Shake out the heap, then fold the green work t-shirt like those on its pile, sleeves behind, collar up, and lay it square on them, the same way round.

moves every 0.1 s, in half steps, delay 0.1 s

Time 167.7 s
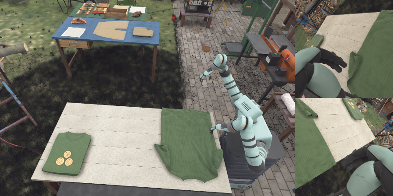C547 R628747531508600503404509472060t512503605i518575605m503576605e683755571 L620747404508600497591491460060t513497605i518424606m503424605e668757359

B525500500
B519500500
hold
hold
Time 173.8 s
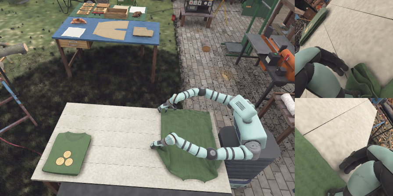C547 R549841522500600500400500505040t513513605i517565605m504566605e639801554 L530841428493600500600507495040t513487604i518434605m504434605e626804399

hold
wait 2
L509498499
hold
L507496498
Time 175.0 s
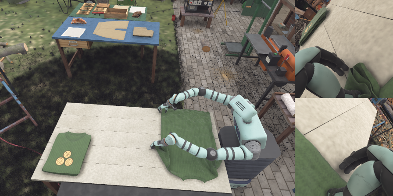C547 R549841522500600500400500505040t513513605i517565605m504566605e639801554 L531841428493600500600507495040t513487604i518434605m504434605e626805398

L504498500
R503498499
L506498500
R503498499 L507500498
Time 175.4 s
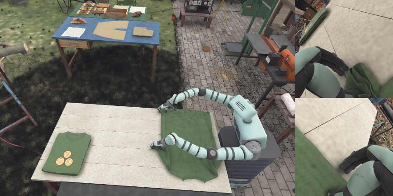C547 R549841522500600500400500505040t513513605i517565605m504566605e639801554 L530841428493600500600507495040t513487604i518434605m504434605e626805398

R503498499t500502500i500498500m500497500 Lt500498500i500502500m500502500
R504500500t500505500i500496500m500498500 Lt500495499i500503500m500502499
Rt500502500i500498500m500498500 L504500500t500498500i500502500m500502500
Rt500506499i500496499m500498499 Lt500494500i500504500m500502500
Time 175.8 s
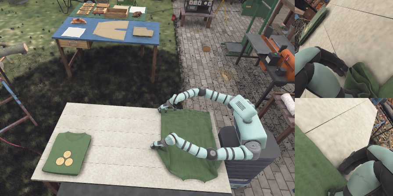C547 R549842522500600500400500505036t513515605i517563605m504564605e639802554 L531841428493600500600507495036t513485604i518436605m504436605e626805398

Rt500502500i500499500m500497500 Lt501487498i500508499m500505499
R501500498t500505500i500497500m500499500 Lt500499500i500501500m500501500
Rt500501500i500499500m500499500 Lt501491498i500506499m500504499
Rt501504500i500498500m500499500 Lt501484495i499511497m500507498
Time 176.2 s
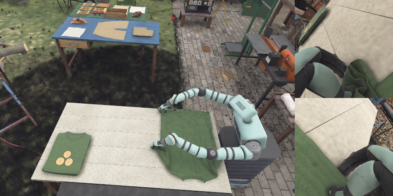C547 R549842521500600500400500505031t512517605i517560605m504562605e639802554 L530842428493600500600507495026t513478604i518441605m504439605e626805399

R502500501t501514497i500491498m500495499 L506500500t502477492i499516495m500510497
Rt500501500i501500500m500499500 Lt501483495i500511497m500507499
Rt501508498i500495499m500498499 L505498498t500496499i500503500
Rt501512497i500493498m500496499 Lt500501501i500501501m500501501
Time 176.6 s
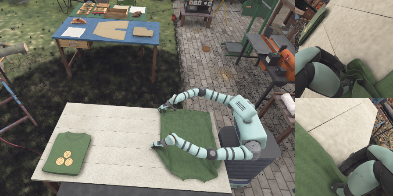C547 R549842522501600500400501505020t513524604i518555604m504559605e639802554 L531842428493600500600507495002t514464600i517451602m504447603e626805398

Rt501509498i500493499m500496500 L504498500t499504502i500500501
R504500500t500504499i500497500m500498500 Lt499505502m500500501
Rt500498501i500501501m500499501 L506498500t499505502i500499501
L507500498t499505502i500499501
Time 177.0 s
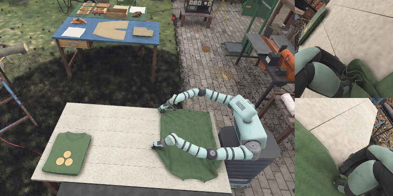C547 R549842522500600500400500505010t514531602i518551604m504556604e639802554 L530842428493600500600507495006t513467602i517450604m504447604e626805399

Rt499496502i500501501 Lt500505502i500498501
R503500499
Rt499496501i500501500
Rt500495501i500501500 Lt499506502i500498501m500499501
R502502501t500493501i500503500m500501500 L504502500t499508502i500497501m500497501
Rt500492502i500504501 Lt499509502i500496500m500496501
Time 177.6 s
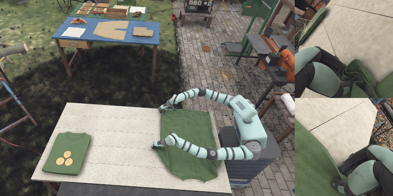C547 R549842522500600500400500505013t513529603i518553605m504556605e639802554 L530842428493600500600507495009t513469603i517447605m504447605e626805399

R503500499 Lt499510502
Rt499492502i500503501 Lt499511502
Rt499492501i500502500 L504502500t499512502
Rt499492501 Lt500512502
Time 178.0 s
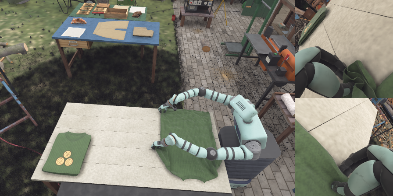C547 R549842522500600500400500505019t513525604i518556606m504557605e639802554 L530842428493600500600507495016t513472603i517444605m504443606e626805399

Rt500497501i500498500m500498500 L505502498t500506502i500502501m500502500
R502500501t500505500i500495499m500499500 L505502498t501498500i500503499m500503499
Rt501514496i500489497m500496498 Lt501490497i500507498m500505498
Rt500502500i500498500m500499500 L504502500t501485496i500510497m500506498
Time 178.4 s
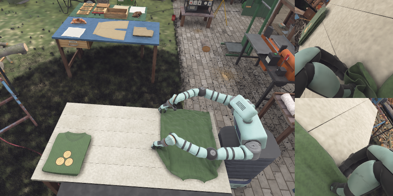C547 R549842522500600500400501505018t513525604i518554605m504556605e639802554 L531842428493600500600507495016t513474604i517446605m504445605e626805399

Rt501508498i500495499m500497500 Lt501489497i500506498m500504499
Rt501510497i499493498m500496499 Lt501495499i500502500
Rt501508498i499494498m500496499 Lt500500501
R503500499t500503499i500498499 Lt500502502i500499501m500499501
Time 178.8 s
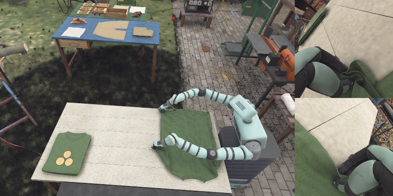C547 R549842522501600500400501505006t513532602i518548604m504553604e639802554 L530842428493600500600507495002t514465601i518451603m504450604e626805399

Rt500499501i500500501m500500501 L506500500t500503502
Rt500498501i500501501 Lm500500501
R503500499t500497501i500501501 L505502498t500504501
R503502499 Lm500501500
Rt500496501
Ri500501500 Lt499505502i500499501
Rt499496502i500501501m500499501 Lt499506502i500500501
Rt500500501i500498500m500499500 L504502500t499502501i500501500m500501500
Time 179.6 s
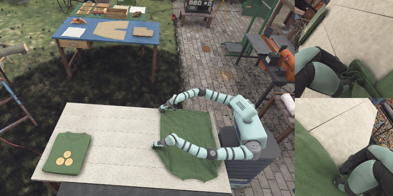C547 R549842522500600500400500505005t513533602i517549605m504551605e639802554 L531842428493600500600507495004t514465603i518449605m504449605e626805399

Rt501507498i500494498m500497499 Lt500497499i500505498m500503499
R502502501t501512496i500490496m500495498 Lt500495499i500506498m500504499
Rt501513495i500490496m500495498 Lt500494498
Rt502518492i499487494m500494497 Lt501487494i499510496m500505498
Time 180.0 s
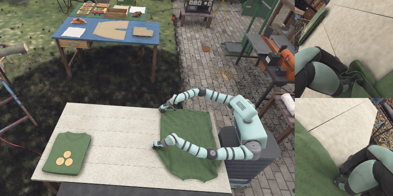C547 R549842522500600500400500505001t514535603i518547604m504549604e639802554 L531842428493600500600507495000t513464603i518451605m504452604e626805399

Rt503522489i499484493m500493497 Lt503478488i499516492m500508496
Rt504530481i498477488m501489495 Lt505470481i499523488m500511494
Rt505531480i500476487m501489495 Lt505470480i499523487m501511494
Rt506532479i502475486 L504502500t505469480
Rm500488494 Lt505469479i499524487m501510495
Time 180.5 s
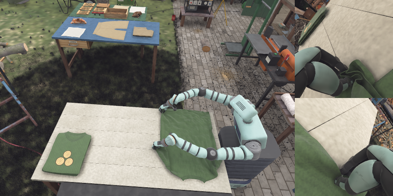C547 R549842522500600500400500505000t513535602i516547605m505548604e639802554 L531842428493600500600507495000t513463602i517451604m503455603e626805399

Rt505533479
Li499525487
Ri499474486 Lt505469479m501511494
hold
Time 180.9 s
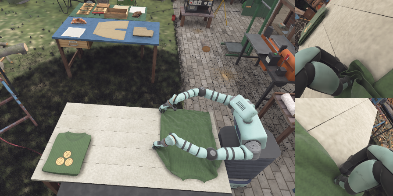C547 R549842522500600500400500505000t514535603i517547605m507548604e639802554 L531842428493600500600507495000t513462602i517451605m503455603e626805399

hold
Rt505533478i499474485m497487494
Li498525486
R503498499t505534478 L504498500m497511494
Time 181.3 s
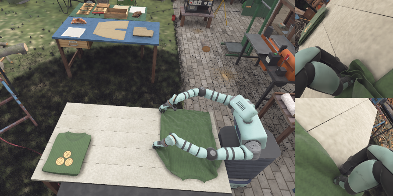C547 R549842522500600500400500505000t514535603i517547605m506548604e639802554 L531842428493600500600507495000t515463602i518452605m507455604e626805399

R503494499499500502500 L505490498
R504488500i498473484m502491495 L506480496502500501500t504468479
R507480498500500504500t505533478i498472484 L506470496501500503500
R510474497 L508462495
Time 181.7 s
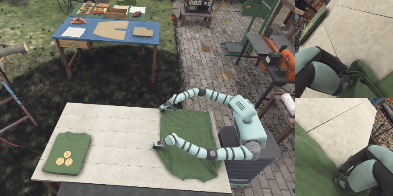C547 R549842522499600499400500505000t514537602i517547605m502542603e640802555 L530841428493600501600507495000t514462602i518452605m504456603e626805398

R511474498500500504500 L509460493499500502500i498526486
R511474500500500506500t504533478 L509460493501500503500t504468478m500511494
R509476499500498506500 L509458493501500503500
R511476498502498507500 L510456491500500504500
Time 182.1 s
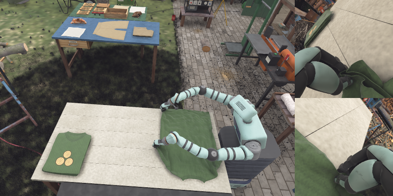C547 R550836522495600500400495505000t514537602i518547606m504542603e641800557 L531833427491600501599509495000t514462602i518451605m505456604e626802396

R513476499 L512454492
R515478499500500504500 L517456489499500502500m497510494
R517478500500500506500 L521458489500500504500
R518480498500500506500 L525458490500500504500
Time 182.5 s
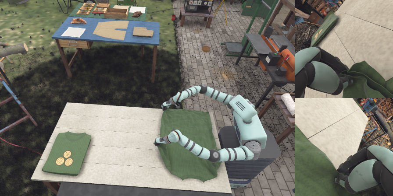C547 R552832521491600500400491504000t514537603i518547606m504542603e643798560 L533823425489599501599512495000t515462602i518452605m507456604e627798392

R518480498500500504500 L530460490501500503500
R520482499500500504500 L531462490501500503500
R520484499500500504500 L531466490499500504500
R517488500500500504500 L530470490
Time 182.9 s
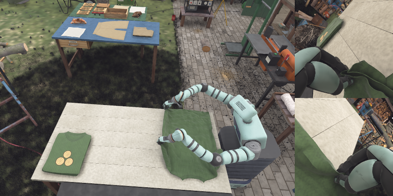C547 R556828521487599501401487504000t514537603i518547606m504542603e645796564 L538815423485599501599515495000t515462602i518452605m507456604e629797384

R515490499500500504500 L527472491501500503500e508488479
R515492499 L524476494
R513492499499500502500 L523482496
R509494499499500502500 L517488496
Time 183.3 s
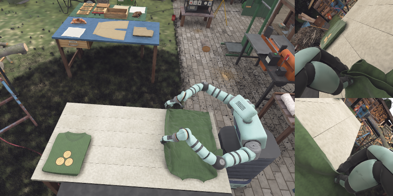C547 R559826521484599501401484504000t514537603i518547606m504542603e647796567 L543809421483599501598517495000t515462602i518452605m507456604e631794378

hold
hold
hold
hold
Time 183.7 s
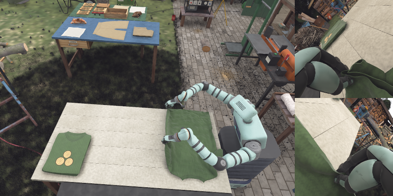C547 R559826521483599501402483504000t514537603i518547606m504542603e648795567 L545808420483599501598517495000t515462602i518452605m507456604e632794376

hold
L500496500
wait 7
L503496499
hold
hold
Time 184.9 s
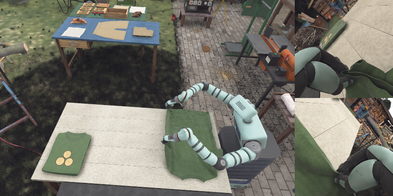C547 R560826521483599501402483504000t514537603i518547606m504542603e648795567 L544808420483599501598517495000t515463602i518452605m507456604e632794377

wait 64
Li498526485
hold
hold
hold
hold
hold
hold
hold
hold
hold
hold
R506494500501500503500 L511496500499502502500
R511492500500500504500 L518494503499504502500
R515492499500500504500 L523494502501506503500
R516492497500500504500 L526494505501506503500
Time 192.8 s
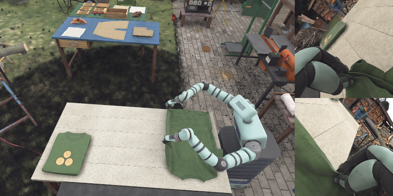C547 R561825521481598501402481504000t514537603i518547606m504542603e649795568 L547808421482598501598518493000t515463602i518452605m507456604e632794375

R518490498500500506500 L530494505500508500500
R520490499499500508500 L532494506500508500500
R520492499499500508500 L537494505499508502500
R522492500502500507500 L538494506499510502500
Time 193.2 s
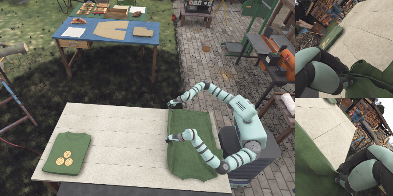C547 R564824521476597501403476504000t514537603i518547606m504542603e651795571 L553807422481598502597519488000t515463602i518452605m507456604e634795370

R524494498502500507500 L540494507502512501500
R524494498501502509500 L542496507502512501500
R526494499500502511500 L545496506499512502500
R526496499500500511500 L545496504499512502500
